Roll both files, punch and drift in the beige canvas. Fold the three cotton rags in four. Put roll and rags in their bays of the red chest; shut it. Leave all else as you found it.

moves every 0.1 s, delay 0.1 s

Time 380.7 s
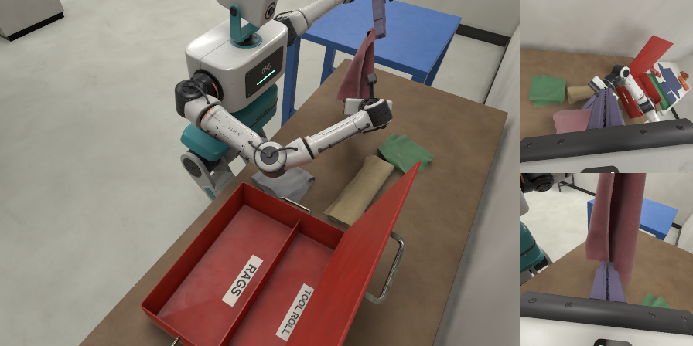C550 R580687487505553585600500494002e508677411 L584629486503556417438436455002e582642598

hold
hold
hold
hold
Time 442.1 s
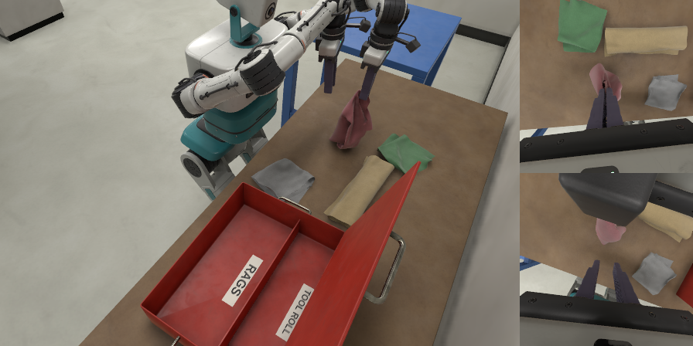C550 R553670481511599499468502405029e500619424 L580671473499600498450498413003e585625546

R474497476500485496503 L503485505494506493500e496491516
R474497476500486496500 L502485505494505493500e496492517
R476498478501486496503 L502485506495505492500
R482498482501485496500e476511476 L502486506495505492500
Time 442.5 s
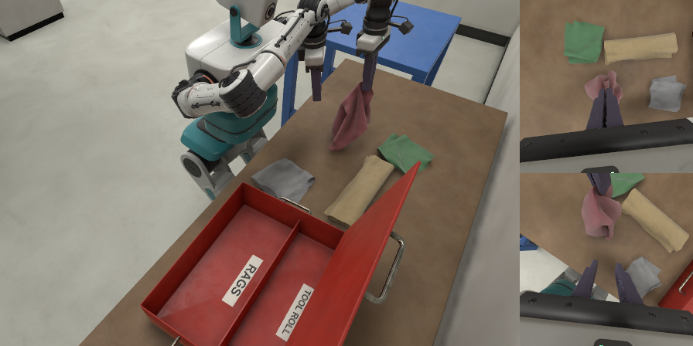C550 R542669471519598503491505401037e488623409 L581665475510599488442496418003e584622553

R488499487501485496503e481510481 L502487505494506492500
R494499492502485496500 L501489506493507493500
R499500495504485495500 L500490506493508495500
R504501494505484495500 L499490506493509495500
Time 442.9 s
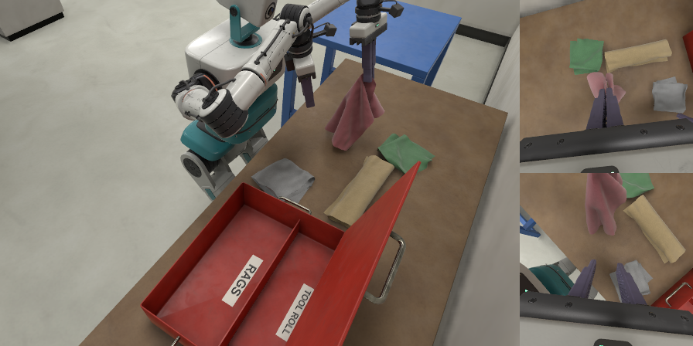C550 R536668464524596511514507401043e479628399 L581659478520595478435496424003e583621561

R506500492505484495505 L499490506493509495500
R509500491505484494500 L498490507493508495500
R511501490505484494503 L497491507493508495500
R512501489505484494500 L497491507493509495500
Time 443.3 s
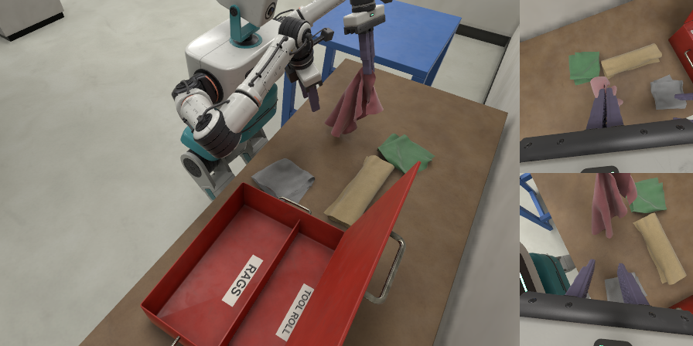C550 R538668461528593525539512409048e476638393 L581654480524590464425494434003e584624571

R513501489505484494503 L498491508493509495500
R514501488505484494500 L497491509493509495500
R514500488506484494503 L497492508493509495500
R513501489506485494500 L497492508493509495500
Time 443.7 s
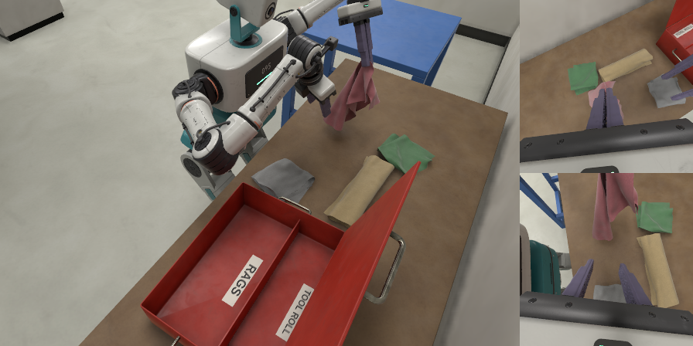C550 R544669456528587539562515423054e474648389 L580650484525583451416494446003e584628580

R513501490505485494503 L497493508493508495500
R512501491505484494500 L497493508493508495500
R512500492505484494500e506511501 L497493507493509495500
R512500494506486494500 L497494507494508497500
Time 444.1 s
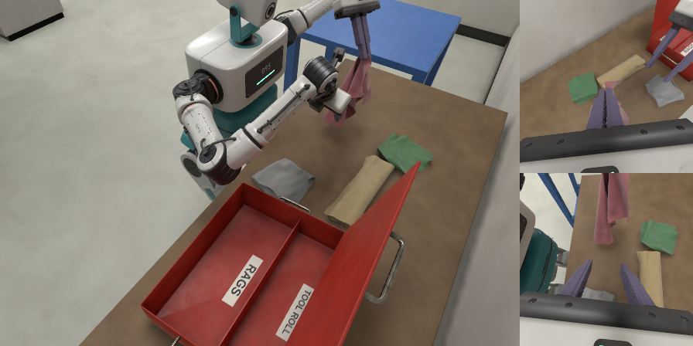C550 R550669451525581553580514442060e476656389 L578647488525575439409496458003e583634590

R513501496507488494504 L497494508495507498500
R514501498507489494500 L496495508495507499500e494512518
R516501500508489494500 L496495508495508499500e493511517
R517500501508489494500 L497495508496508499500
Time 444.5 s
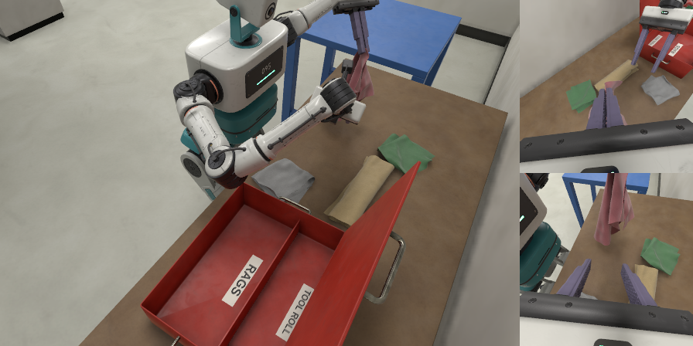C550 R556669449519573566591512460064e481661390 L577644491520568430405497470003e581640598

R517500502508489493504 L497495508496507499500
R515500503508489493500 L497496507495507499500
R513500503508489494500 L497496506495507499500
R511500502507488494500 L497497505495507499500
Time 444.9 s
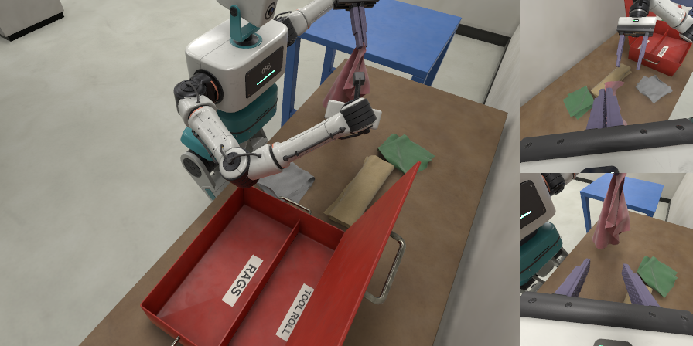C550 R563669450513562578597506478068e489665394 L575642494513563423402497481003e579646604

R509500502507489494500 L498497504496506498500
R505500502505494497500 L499498503497504499500
L499499501
hold
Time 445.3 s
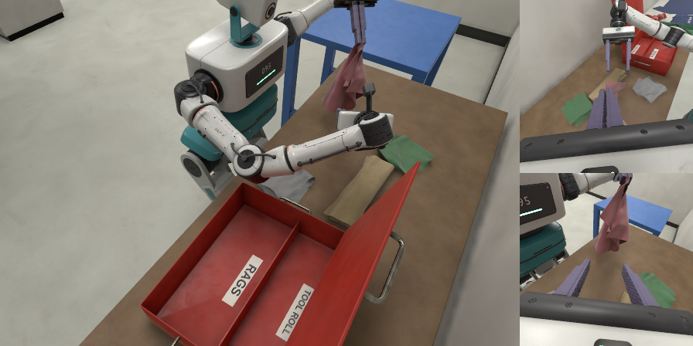C550 R566669451505553585600500493068e496667399 L575641496508558419401498489003e577650608

hold
hold
hold
hold
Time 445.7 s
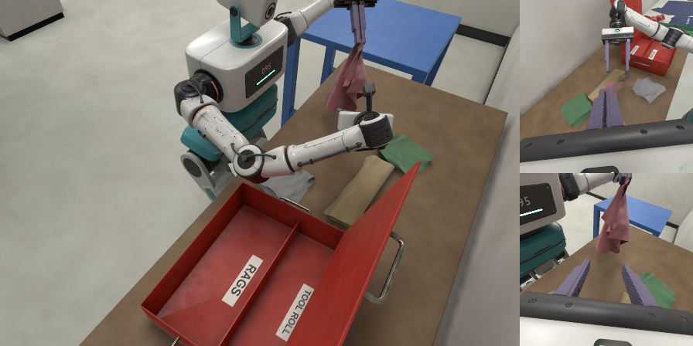C550 R566669451505553585600500493068e496667399 L574641496507558419401497490003e577650608

hold
hold
hold
hold
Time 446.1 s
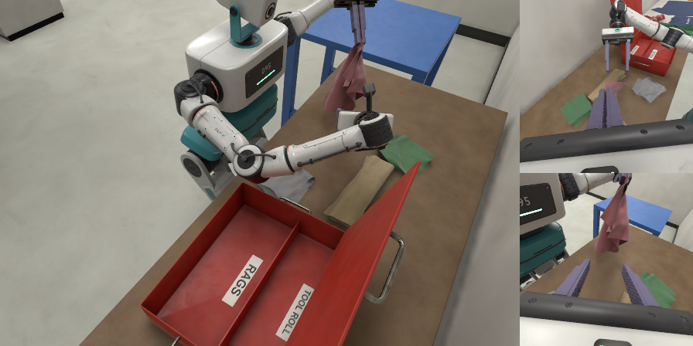C550 R566669451505553585600500493068e496667399 L574641496507558419401497490003e577650608

hold
hold
hold
hold
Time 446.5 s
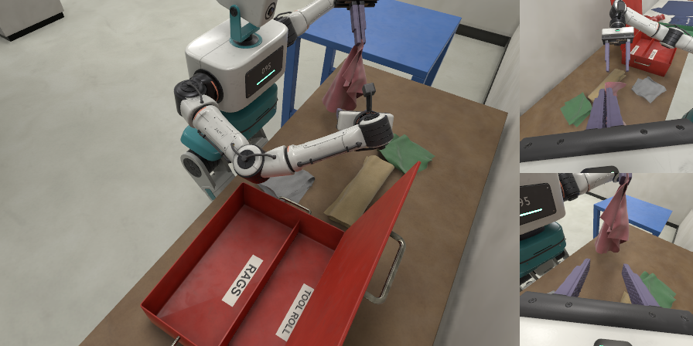C550 R566669451505553585600500493068e496667399 L574641496507558419401497490003e577650608

hold
hold
hold
hold
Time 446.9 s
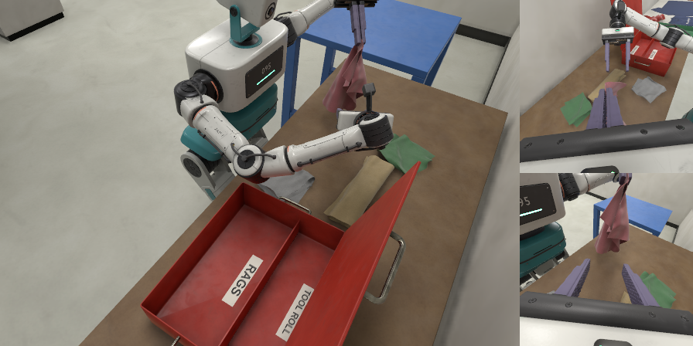C550 R566669451505553585600501493068e496667399 L574641496507558419401497490003e577650608

hold
hold
hold
hold
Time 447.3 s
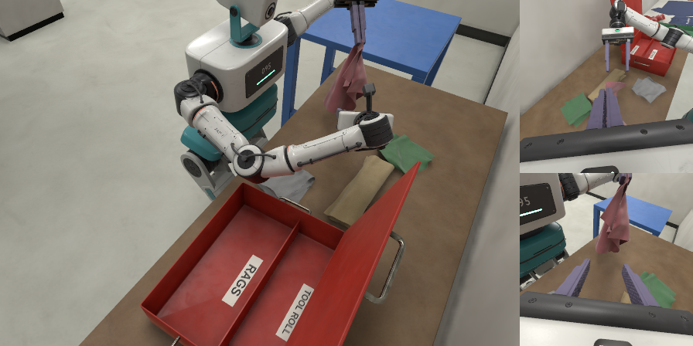C550 R566669451505553585600501493068e496667399 L574641496507558419401497490003e577650608

hold
hold
hold
hold
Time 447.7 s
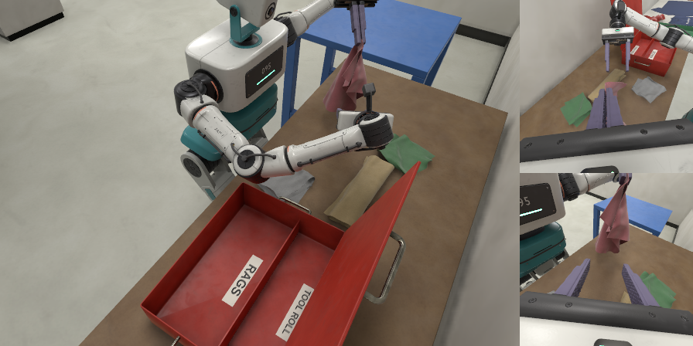C550 R566669451505553585600501493068e496667399 L574641496507558419401497490003e577650608

hold
hold
hold
hold
hold
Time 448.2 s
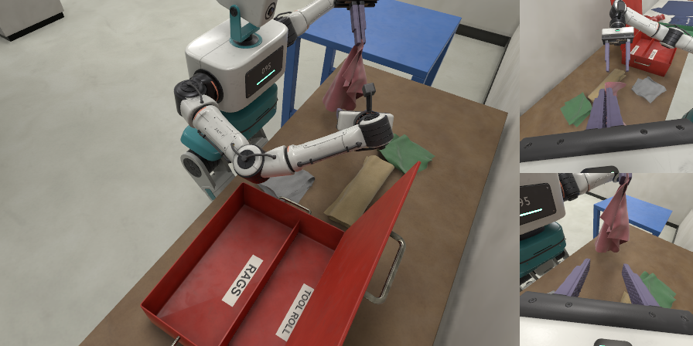C550 R566669451505553585600501493068e496667399 L574641496507558419401497490003e577650608

hold
hold
hold
hold
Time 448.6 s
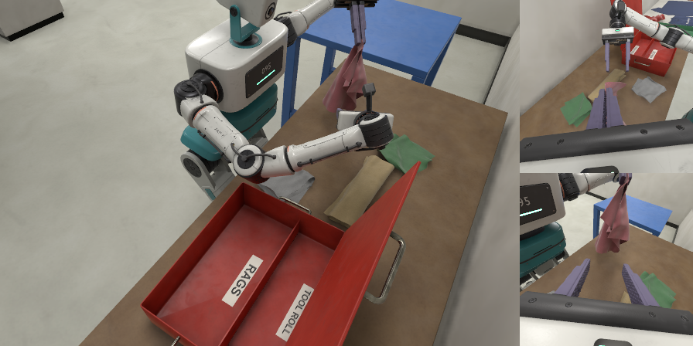C550 R566669451505553585600501493068e496667399 L574641496507558419401497490003e577650608

hold
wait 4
R501499500 L500500500500499500500
R502499501500502500500 L501500500500498500500
R502499504500503500500 L501500500500496499500
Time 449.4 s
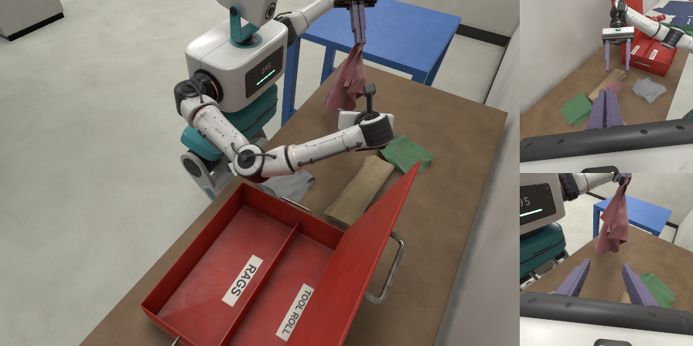C550 R567669451506553585600501493068e496667399 L574641496508558419401497489003e577650608

R503499505501504499500 L502500500500494500500
R505499506501506499500 L502500500500492500500
R506499507501507500497 L502500500500491500500
R506499509502507500500 L503500500500490500500
